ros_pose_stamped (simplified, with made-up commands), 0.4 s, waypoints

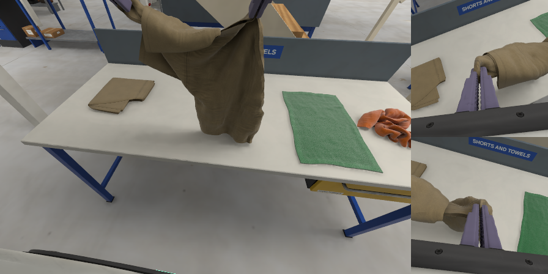R 600 -29 1279, 68 12 -72, 17 -99 -1, 4. L 593 270 1282, 67 -19 -72, -27 -96 0, 5. Base. Head 9 49. Camera 148 12 1366, 65 10 -75, 15 -99 0
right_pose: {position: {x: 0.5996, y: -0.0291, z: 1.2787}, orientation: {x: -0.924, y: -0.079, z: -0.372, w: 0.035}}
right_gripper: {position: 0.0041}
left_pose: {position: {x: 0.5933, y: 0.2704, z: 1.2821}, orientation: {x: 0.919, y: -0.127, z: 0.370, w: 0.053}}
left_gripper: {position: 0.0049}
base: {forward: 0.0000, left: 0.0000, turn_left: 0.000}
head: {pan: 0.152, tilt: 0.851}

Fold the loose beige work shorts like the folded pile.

right_pose: {position: {x: 0.6008, y: -0.0310, z: 1.3135}, orientation: {x: -0.921, y: -0.085, z: -0.379, w: 0.038}}
right_gripper: {position: 0.0026}
left_pose: {position: {x: 0.5949, y: 0.2708, z: 1.3166}, orientation: {x: 0.916, y: -0.113, z: 0.382, w: 0.048}}
left_gripper: {position: 0.0000}
